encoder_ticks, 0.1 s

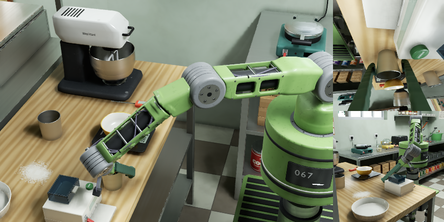R joints 56 76 50 -40 76 -51, 280 -667 35, -65 -15 -74, 22 -97 0, 105. Torso joints 121. Camera 1531 -80 1276, -78 -24 -58, -28 96 -2
2685,2917,2615,1591,2913,1469,105,121

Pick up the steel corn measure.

2685,2916,2616,1591,2912,1470,65,121
